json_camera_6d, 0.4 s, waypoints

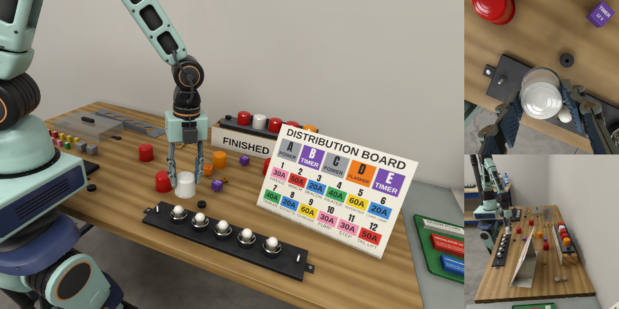R -125 61 747, -10 86 49, 94 -9 33, 52. Base. Camera 558, 8 -87 -49
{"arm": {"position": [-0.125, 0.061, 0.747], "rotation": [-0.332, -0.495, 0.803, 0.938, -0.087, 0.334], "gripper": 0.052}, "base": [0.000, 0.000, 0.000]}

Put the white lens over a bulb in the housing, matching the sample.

{"arm": {"position": [-0.091, 0.077, 0.725], "rotation": [-0.332, -0.489, 0.806, 0.939, -0.092, 0.331], "gripper": 0.046}, "base": [0.000, 0.000, 0.000]}
